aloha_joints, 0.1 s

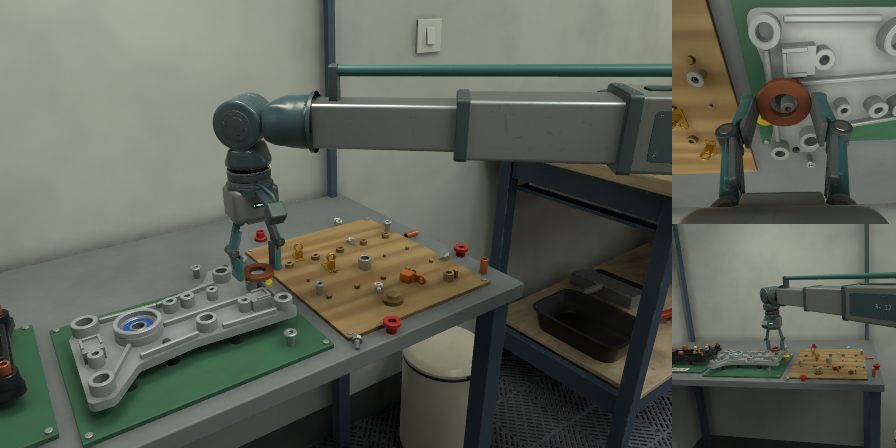R joints 44 89 168 168 0 -90 47, 617 -558 84, -1 0 -100, 100 -2 -1, 50. Torso joints 657. Base. Camera 916 139 464, -50 -78 -38, -84 55 -1
[0.775, 1.562, 0.168, 0.168, -0.008, -1.565, 0.814, 0.52, 0.657, 0.000, 0.000, 0.000]

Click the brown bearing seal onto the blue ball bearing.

[0.706, 1.566, 0.197, 0.197, 0.001, -1.572, 0.874, 0.43, 0.657, 0.000, 0.000, 0.000]
